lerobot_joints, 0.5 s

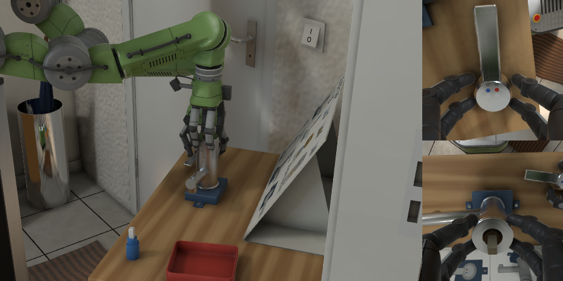R joints -32 14 49 42 131 133 73, 513 76 147, 0 0 -100, 0 100 0, 36, tips 18 -26 147, 18 26 147, -18 27 147, -18 -27 147. L joints 7 -19 52 61 39 -116 16, 453 244 19, 0 0 -100, -97 26 0, 45, tips 19 31 146, 18 -31 146, -18 -30 147, -18 31 147. Torso joints 777. Camera 890 -1191 777, -25 87 -43, 96 29 2
{"right_j1.pos": -32.3, "right_j2.pos": 13.6, "right_j3.pos": 49.2, "right_j4.pos": 42.4, "right_j5.pos": 130.9, "right_j6.pos": 133.0, "right_j7.pos": 73.3, "right_grip.pos": 29, "right_thumb_x.pos": 18.4, "right_thumb_y.pos": -26.0, "right_thumb_z.pos": 147.0, "right_index_x.pos": 18.4, "right_index_y.pos": 26.2, "right_index_z.pos": 146.6, "right_middle_x.pos": -18.4, "right_middle_y.pos": 26.9, "right_middle_z.pos": 146.8, "right_ring_x.pos": -18.4, "right_ring_y.pos": -27.1, "right_ring_z.pos": 146.8, "left_j1.pos": 7.2, "left_j2.pos": -19.3, "left_j3.pos": 52.5, "left_j4.pos": 61.3, "left_j5.pos": 38.7, "left_j6.pos": -115.8, "left_j7.pos": 16.3, "left_grip.pos": 36, "left_thumb_x.pos": 18.9, "left_thumb_y.pos": 30.5, "left_thumb_z.pos": 146.1, "left_index_x.pos": 18.4, "left_index_y.pos": -30.5, "left_index_z.pos": 146.4, "left_middle_x.pos": -18.4, "left_middle_y.pos": -30.2, "left_middle_z.pos": 146.8, "left_ring_x.pos": -18.4, "left_ring_y.pos": 30.7, "left_ring_z.pos": 146.8, "t1.pos": 776.8}

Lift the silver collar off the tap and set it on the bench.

{"right_j1.pos": -32.5, "right_j2.pos": 13.1, "right_j3.pos": 53.4, "right_j4.pos": 41.2, "right_j5.pos": 127.7, "right_j6.pos": 137.6, "right_j7.pos": 70.2, "right_grip.pos": 12, "right_thumb_x.pos": 18.6, "right_thumb_y.pos": 11.9, "right_thumb_z.pos": 126.8, "right_index_x.pos": 18.4, "right_index_y.pos": -23.7, "right_index_z.pos": 115.6, "right_middle_x.pos": -18.4, "right_middle_y.pos": -24.8, "right_middle_z.pos": 114.8, "right_ring_x.pos": -18.4, "right_ring_y.pos": 24.8, "right_ring_z.pos": 114.8, "left_j1.pos": 7.3, "left_j2.pos": -21.0, "left_j3.pos": 55.7, "left_j4.pos": 63.2, "left_j5.pos": 41.5, "left_j6.pos": -120.9, "left_j7.pos": 19.1, "left_grip.pos": 35, "left_thumb_x.pos": 18.8, "left_thumb_y.pos": 30.3, "left_thumb_z.pos": 146.1, "left_index_x.pos": 18.4, "left_index_y.pos": -30.2, "left_index_z.pos": 146.3, "left_middle_x.pos": -18.4, "left_middle_y.pos": -30.0, "left_middle_z.pos": 146.8, "left_ring_x.pos": -18.4, "left_ring_y.pos": 30.5, "left_ring_z.pos": 146.3, "t1.pos": 776.4}
